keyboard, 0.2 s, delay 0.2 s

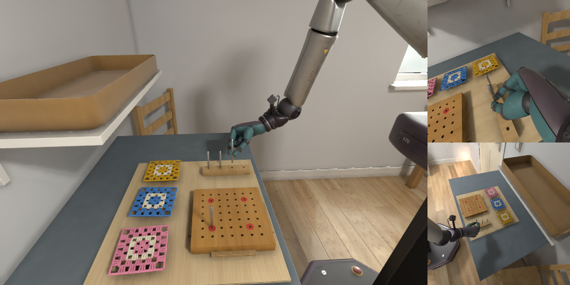R 57 373 605, -44 64 -63, -82 0 57, 0, tips 15 37 124, 16 54 126, 7 45 63, -10 42 56, -22 42 51. Base. Camera 1263, -1 49 87, 100 1 0

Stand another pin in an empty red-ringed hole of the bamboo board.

> a18 s40 q5 middle 0 0 2
